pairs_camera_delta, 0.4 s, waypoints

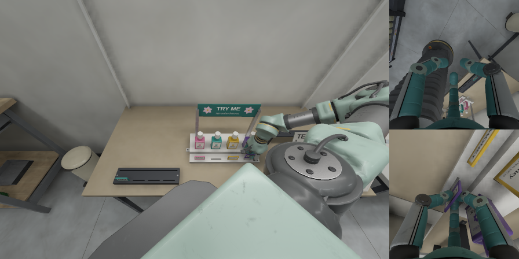R 298 135 729, 2 62 78, 0 -78 62, 0, tips 0 -10 145, 4 4 145, -5 4 145. L -554 284 148, 0 65 76, -90 -33 29, 26, tips 0 21 147, 18 -10 146, -18 -11 146. Base. Head -38 49. Camera 1516, 0 -65 -76

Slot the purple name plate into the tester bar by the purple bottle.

R: position x=+1 y=-4 z=-7 grip=+18 thumb thumb_x=+0 thumb_y=+19 thumb_z=-12 index index_x=-22 index_y=-14 index_z=-19 middle middle_x=+23 middle_y=-15 middle_z=-19 | L: position x=+0 y=+1 z=-1 rotation rx=+0.1 ry=+0.0 rz=+0.0 grip=-1 thumb thumb_x=+0 thumb_y=+1 thumb_z=+0 index index_x=-1 index_y=+0 index_z=+0 middle middle_x=+0 middle_y=+0 middle_z=+0 | base forward=+0 left=+0 turn_left=+0.0
